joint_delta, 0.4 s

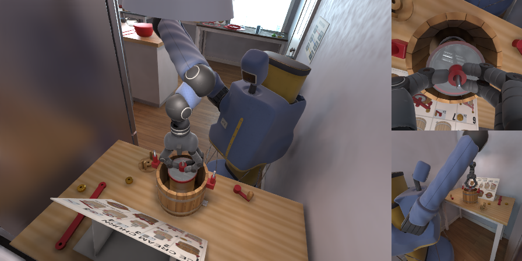R joints 140 3 -104 96 -68 51 43, 588 210 188, -6 5 -100, -81 58 8, 18, tips 0 -23 159, 15 18 160, -15 18 160. Torso joints 320. Base. Camera 810 577 738, -44 -62 -65, -85 52 8

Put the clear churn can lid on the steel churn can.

R495502498509509491510485t500507497i500493497m500491495 B500500500
